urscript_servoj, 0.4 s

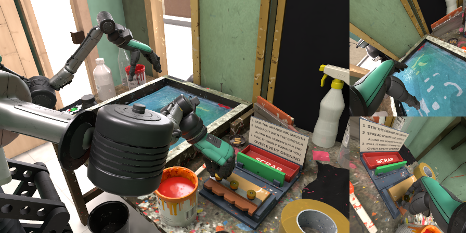R joints 78 55 -98 101 39 -82 112, 514 -302 77, -1 1 -100, 60 -80 -1, 7, tips 16 32 124, 15 63 125, 6 44 68, -10 40 60, -21 40 54. L joints 38 7 -18 107 5 -99 20, 555 125 235, 0 0 -100, -100 0 0, 96, tips 15 12 123, 21 -106 124, 4 -106 125, -13 -107 122, -28 -104 102. Torso joints 259. Base. Camera 118 -705 597, 48 72 -51, 81 -58 -7
servoj([1.3551, 0.9522, -1.7053, 1.7569, 0.6774, -1.4231, 1.9524]) # right
rq_move(237) # right
set_thumb([0.016, 0.032, 0.124]) # right
set_index([0.015, 0.063, 0.125]) # right
set_middle([0.006, 0.044, 0.068]) # right
set_ring([-0.010, 0.040, 0.060]) # right
set_little([-0.021, 0.040, 0.054]) # right
servoj([0.6577, 0.1253, -0.3182, 1.8603, 0.0898, -1.7298, 0.3446]) # left
rq_move(0) # left
set_thumb([0.015, 0.012, 0.123]) # left
set_index([0.021, -0.106, 0.124]) # left
set_middle([0.004, -0.106, 0.125]) # left
set_ring([-0.013, -0.107, 0.122]) # left
set_little([-0.028, -0.104, 0.102]) # left
set_torso([0.259])
set_base([0.000, 0.000, 0.0000])

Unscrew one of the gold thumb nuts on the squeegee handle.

servoj([1.4186, 1.1983, -1.8082, 1.8362, 0.7076, -0.7363, 1.1218]) # right
rq_move(255) # right
set_thumb([0.016, 0.047, 0.119]) # right
set_index([0.017, 0.049, 0.120]) # right
set_middle([0.006, 0.044, 0.063]) # right
set_ring([-0.010, 0.041, 0.057]) # right
set_little([-0.021, 0.041, 0.051]) # right
servoj([0.6596, 0.1249, -0.3189, 1.8592, 0.0891, -1.7307, 0.3447]) # left
set_base([0.000, 0.000, 0.0004])
